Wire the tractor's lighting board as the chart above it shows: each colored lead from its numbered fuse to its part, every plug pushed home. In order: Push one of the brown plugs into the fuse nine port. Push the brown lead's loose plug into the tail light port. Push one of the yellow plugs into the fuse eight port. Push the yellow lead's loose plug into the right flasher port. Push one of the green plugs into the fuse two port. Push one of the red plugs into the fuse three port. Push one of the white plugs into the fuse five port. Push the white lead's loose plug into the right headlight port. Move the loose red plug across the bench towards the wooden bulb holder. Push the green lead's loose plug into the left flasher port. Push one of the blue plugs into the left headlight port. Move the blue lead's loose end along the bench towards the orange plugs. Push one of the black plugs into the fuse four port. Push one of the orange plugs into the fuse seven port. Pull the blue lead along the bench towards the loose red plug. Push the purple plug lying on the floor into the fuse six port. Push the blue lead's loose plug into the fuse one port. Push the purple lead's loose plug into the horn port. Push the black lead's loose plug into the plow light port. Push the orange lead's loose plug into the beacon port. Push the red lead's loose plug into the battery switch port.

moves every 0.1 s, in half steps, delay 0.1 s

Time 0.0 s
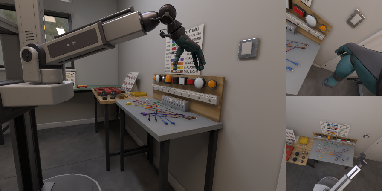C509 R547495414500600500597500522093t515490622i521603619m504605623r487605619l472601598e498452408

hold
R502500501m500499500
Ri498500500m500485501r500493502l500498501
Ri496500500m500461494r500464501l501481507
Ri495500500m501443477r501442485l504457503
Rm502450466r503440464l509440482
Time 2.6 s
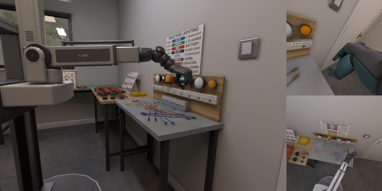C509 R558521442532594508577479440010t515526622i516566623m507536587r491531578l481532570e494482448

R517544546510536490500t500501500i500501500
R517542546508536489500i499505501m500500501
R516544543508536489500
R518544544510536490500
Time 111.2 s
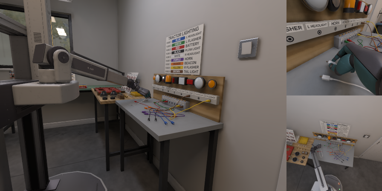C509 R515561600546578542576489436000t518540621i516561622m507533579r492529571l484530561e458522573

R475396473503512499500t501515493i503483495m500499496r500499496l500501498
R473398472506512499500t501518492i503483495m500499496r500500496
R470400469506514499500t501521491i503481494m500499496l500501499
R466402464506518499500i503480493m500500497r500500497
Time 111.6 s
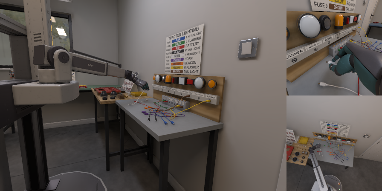C509 R508537594551576540570491429000t517539622i517560622m507532574r492528566l483531557e450499568

R466404464507518497500t502522490i503479493r500500497
R466402464507518497500i503478492m500501498
R470400469506518499500t502521490r500501498
R472398473506518499500t502520491i501479493
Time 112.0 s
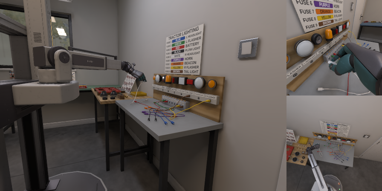C509 R501516586556574537560494420000t517540622i518561622m507532571r492528564l483531557e443481565

R477396477504516498500
R483394479504512498500t503521490
R487394484503510499500t502520491i503481494
R490392486503510499500t502519492i503483495
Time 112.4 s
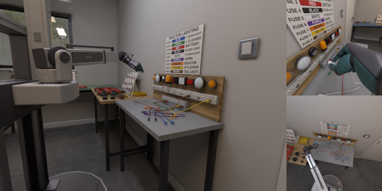C509 R496494581560573534552497414000t518539622i516560622m507532570r492529564l483531557e439463564

R491390489503508499500t501518492i502485495
R492392490501508498500t501517493i502486496
R494392491501506498500t501516493i502487496
R497390493501506498500
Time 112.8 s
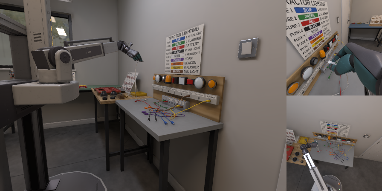C509 R493474579562572531547498412000t518539622i516560622m507532570r492529564l483531557e438448564

R497390493501506498500i502487496
R499390494503504499500i502488497
R499392494503504499500
R501390496501504498500
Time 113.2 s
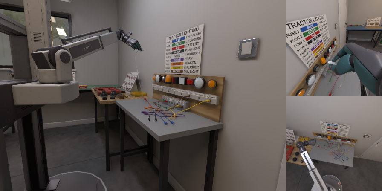C509 R492448578563572530543499410000t518539622i516560622m507532570r492529564l483531557e438422565

R502390497
R502394497501502498500
R502408497
R504424498
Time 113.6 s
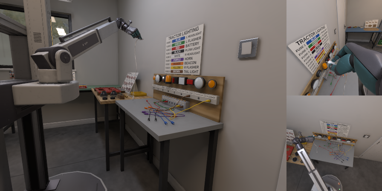C509 R491427577564571529542500409000t518539622i516560622m507532570r492529564l483531557e438407566

R504444498
R504462498t502512495i501492498m500500499
R504480498t500508497i500496499m500500501l501500501
Rt500509497m500500502r499501500l501500502
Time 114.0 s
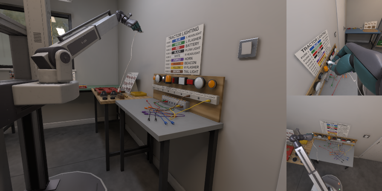C509 R491414577564571529541500409000t518538622i516560622m507532570r492529564l483531557e438395567

Ri501494499m500500503l501500503
Rt501511496i501492498m500500501
Ri501491498l500500501
Rm500500498r500500498
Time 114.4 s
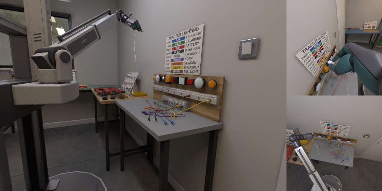C509 R491414577564571529542500409000t518539622i516561622m507532572r492529565l483531558e438395567

Rt501511495i502489497l501500499
R506500499
Rr500500498
Rt501513495i502487497
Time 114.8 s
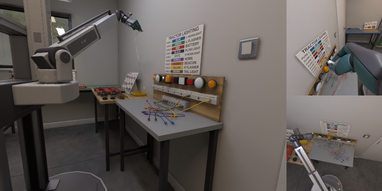C509 R492414577564571529542500409000t519540622i516562622m507533571r492529564l483531557e438395567

Rt501516493i502484495
Ri502483495
hold
Rt501515494i502485496m500500499
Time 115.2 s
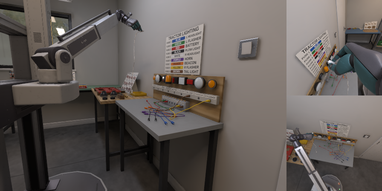C509 R492414577564571529542500409000t519540622i516561622m507532571r492529564l483531557e438395567

hold
hold
Rt501514494i502487496
Rt501513494i502489497
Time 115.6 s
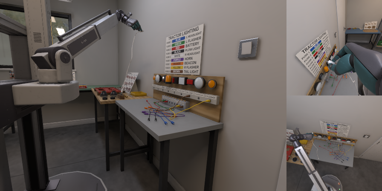C509 R492414577564571529542500409000t519539622i516561622m507532570r492529564l483531557e438395567

Rt501513495
Ri502487497
Rt501515493i503483495
Rt501516493
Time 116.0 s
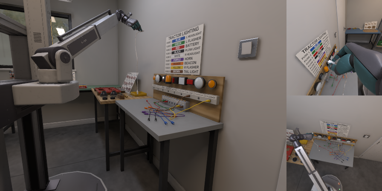C509 R492414577564571529542500409000t519540622i516562622m507532570r492529564l483531557e438395567

Rt500514494i502484496
Ri501486496
Rt500513494
Rt500513495i502488497
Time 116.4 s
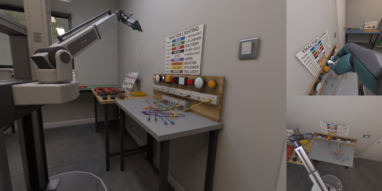C509 R492414577564571529542500409000t519540622i516561622m507532570r492529564l483531557e438395567

Rt500512495i501489497
Ri501491497
Rt500512496i501491498
Rt500511496
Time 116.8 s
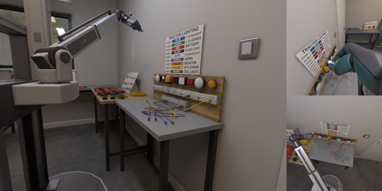C509 R492414577564571529542500409000t519539622i516561622m507532570r492529564l483531557e438395567

Ri501492498
hold
hold
Rt500510496m500500501
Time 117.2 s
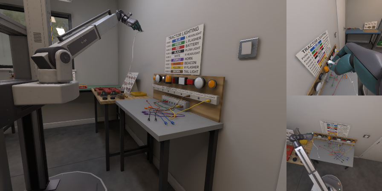C509 R492414577564571529542500409000t519539622i516562622m507532570r492529564l483531557e438395567

Rt500510496i501490498
Rt500511496
hold
Rm500500499
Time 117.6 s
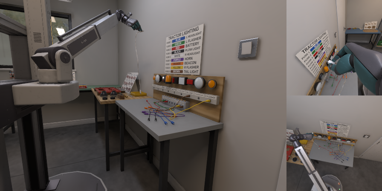C509 R492414577564571529542500409000t519539622i516561622m507532571r492529564l483531557e438395567

hold
hold
hold
hold
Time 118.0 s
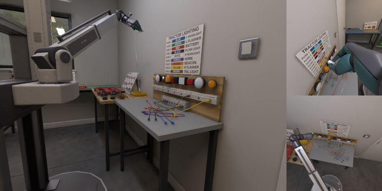C509 R492414577564571529542500409000t519539622i516561622m507533570r492529564l483531557e438395567

hold
hold
hold
hold
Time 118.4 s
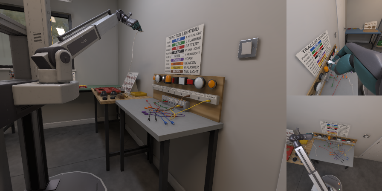C509 R492414577564571529542500409000t519539622i516561622m507533570r492529564l483531557e438395567

Rt500510496i501492498m500500501
Rl500500501
hold
hold
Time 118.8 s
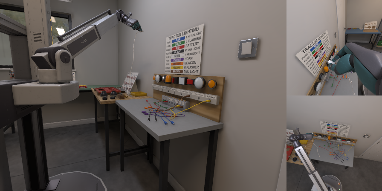C509 R492414577564571529542500409000t519539622i516561622m507532570r492529564l483531557e438395567

hold
hold
hold
hold
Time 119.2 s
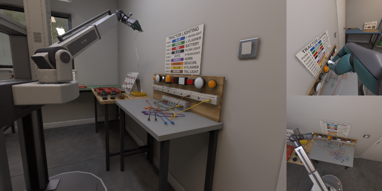C509 R492414577564571529542500409000t519539622i516561622m507532571r492529564l483531557e438395567

hold
hold
hold
hold
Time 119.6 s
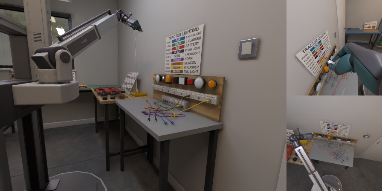C509 R492414577564571529542500409000t519539622i516561622m507532571r492529564l483531557e438395567

hold
hold
hold
hold
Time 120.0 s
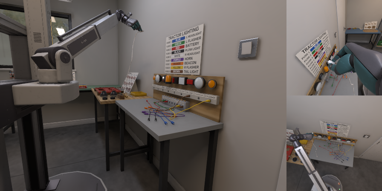C509 R492414577564571529542500409000t519539622i516561622m507532571r492529564l483531557e438395567

hold
hold
hold
hold
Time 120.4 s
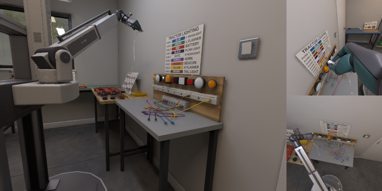C509 R492414577564571529542500409000t519539622i516561622m507532571r492529564l483531557e438395567

hold
hold
hold
hold
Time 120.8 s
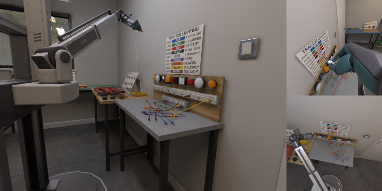C509 R492414577564571529542500409000t519539622i516561622m507532571r492529564l483531557e438395567

hold
hold
hold
hold
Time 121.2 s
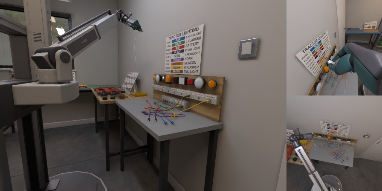C509 R492414577564571529542500409000t519539622i516561622m507532571r492529564l483531557e438395567

hold
hold
hold
hold
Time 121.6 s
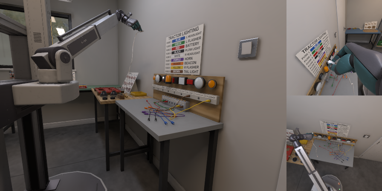C509 R492414577564571529542500409000t519539622i516561622m507532571r492529564l483531557e438395567

hold
hold
hold
hold
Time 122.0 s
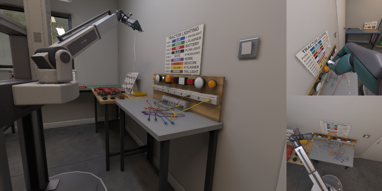C509 R492414577564571529542500409000t519539622i516561622m507532571r492529564l483531557e438395567

hold
hold
hold
hold
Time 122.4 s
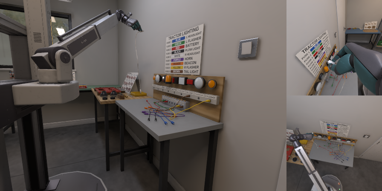C509 R492414577564571529542500409000t519539622i516561622m507532571r492529564l483531557e438395567

hold
hold
hold
hold
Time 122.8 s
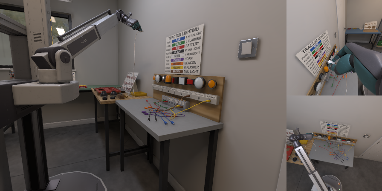C509 R492414577564571529542500409000t519539622i516561622m507532571r492529564l483531557e438395567

hold
hold
hold
hold
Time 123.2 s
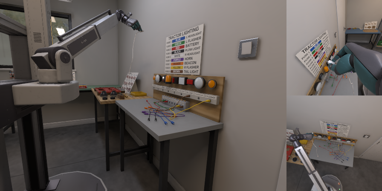C509 R492414577564571529542500409000t519539622i516561622m507532571r492529564l483531557e438395567

hold
hold
hold
hold
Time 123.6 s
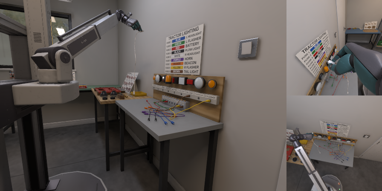C509 R492414577564571529542500409000t519539622i516561622m507532571r492529564l483531557e438395567

hold
hold
hold
hold
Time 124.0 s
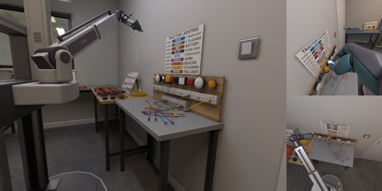C509 R492414577564571529542500409000t519539622i516561622m507532571r492529564l483531557e438395567

Rt499511495
hold
hold
hold
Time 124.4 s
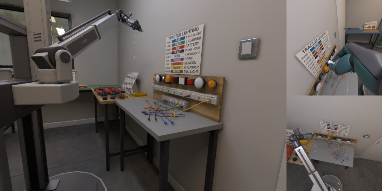C509 R492414577564571529542500409000t518539622i516561622m507532571r492529564l483531557e438395567

Rt500512495i501490498m500500499l501500500
Rt501512495
hold
hold
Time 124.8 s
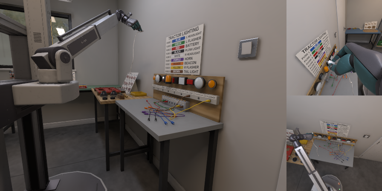C509 R492414577564571529542500409000t518539622i516561622m507533570r492529564l483531557e438395567

hold
hold
hold
hold
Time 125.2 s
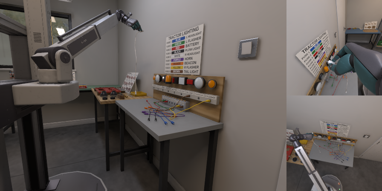C509 R492414577564571529542500409000t518539622i516561622m507533570r492529564l483531557e438395567

hold
hold
hold
hold
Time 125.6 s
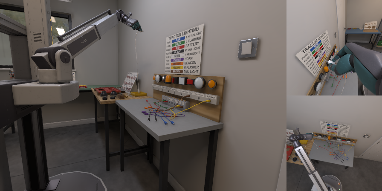C509 R492414577564571529542500409000t518539622i516561622m507533570r492529564l483531557e438395567

hold
hold
hold
hold
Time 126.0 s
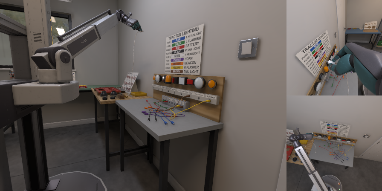C509 R492414577564571529542500409000t518539622i516561622m507533570r492529564l483531557e438395567

hold
hold
hold
hold
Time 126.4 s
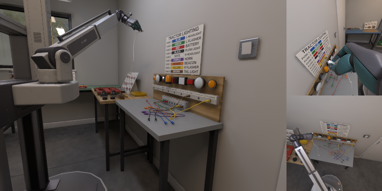C509 R492414577564571529542500409000t518539622i516561622m507533570r492529564l483531557e438395567

hold
hold
hold
hold
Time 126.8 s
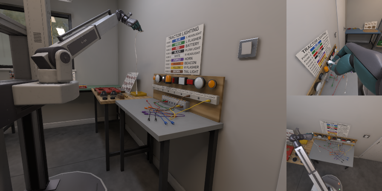C509 R492414577564571529542500409000t518539622i516561622m507533570r492529564l483531557e438395567

hold
hold
hold
hold
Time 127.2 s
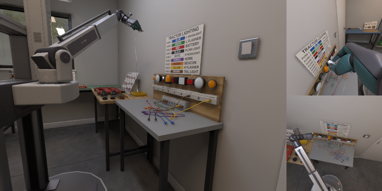C509 R492414577564571529542500409000t518539622i516561622m507533570r492529564l483531557e438395567

hold
hold
hold
hold
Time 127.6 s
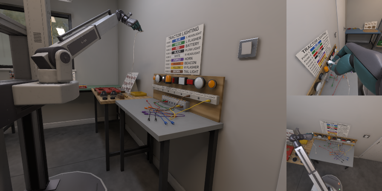C509 R492414577564571529542500409000t518539622i516561622m507533570r492529564l483531557e438395567

hold
hold
hold
hold
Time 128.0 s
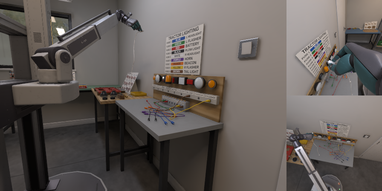C509 R492414577564571529542500409000t518539622i516561622m507533570r492529564l483531557e438395567

hold
hold
hold
hold
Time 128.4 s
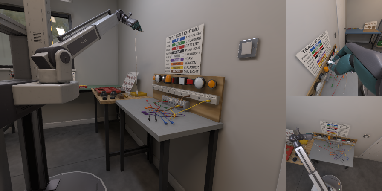C509 R492414577564571529542500409000t518539622i516561622m507533570r492529564l483531557e438395567

hold
hold
hold
hold
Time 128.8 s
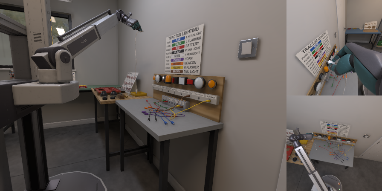C509 R492414577564571529542500409000t518539622i516561622m507533570r492529564l483531557e438395567

hold
hold
hold
hold
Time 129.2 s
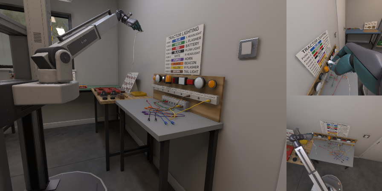C509 R492414577564571529542500409000t518539622i516561622m507533570r492529564l483531557e438395567

hold
hold
hold
hold
